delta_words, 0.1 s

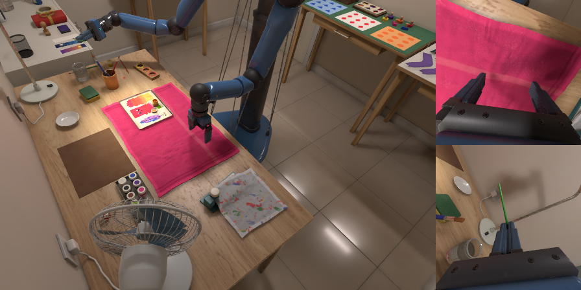R -638 677 1217, -58 11 -81, -30 -95 8, 4. L -36 854 785, 0 100 0, 69 0 -73, 94. Base. Camera 1656, 4 76 64, 100 -5 0

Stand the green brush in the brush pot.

R right 12 up 1 near 2 tipaway 5 ccw 3 tipleft 7 close 4 L right 0
